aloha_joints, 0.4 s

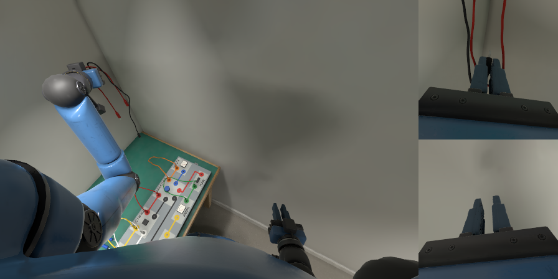R joints 0 -62 144 0 -21 0, 283 -215 245, 87 0 -49, 0 100 0, 18. L joints 32 29 134 5 -96 -2, 546 487 545, 83 41 -39, -45 89 0, 10. Torso joints 795. Base. Camera 101 12 890, 57 9 -82, 16 -99 0
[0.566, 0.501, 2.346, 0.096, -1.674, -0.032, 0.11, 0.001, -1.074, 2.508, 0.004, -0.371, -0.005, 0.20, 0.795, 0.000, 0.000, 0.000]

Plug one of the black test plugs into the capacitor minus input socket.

[0.629, 0.356, 2.201, 0.321, -1.532, -0.203, 0.00, -0.006, -1.074, 2.508, -0.014, -0.371, 0.015, 0.20, 0.795, 0.000, 0.000, 0.000]
